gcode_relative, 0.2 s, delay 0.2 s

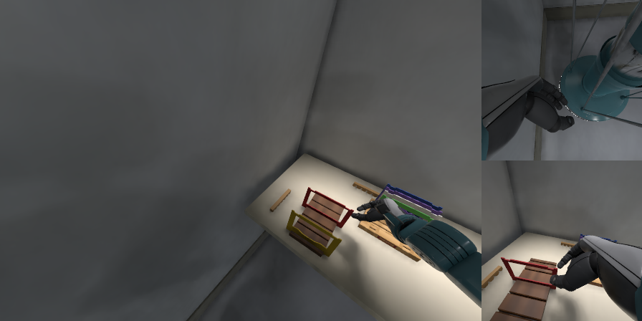R 496 -302 940, 39 43 -81, 75 -66 2, 9, tips 16 30 125, 15 64 125, 7 43 74. L -1 238 612, -60 -28 -75, -80 14 58, 26, tips 15 -26 124, 22 -67 125, 4 -67 125. Base. Camera 134 12 1424, 75 11 -66, 14 -99 0

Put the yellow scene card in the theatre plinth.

T1 G91 G1 X-13.2 Y41.6 Z-0.5 A-0.5 B-0.2 C0.2 S9.2
T2 G91 G1 X0.0 Y0.0 Z0.0 A0.0 B0.0 C0.0 S25.6
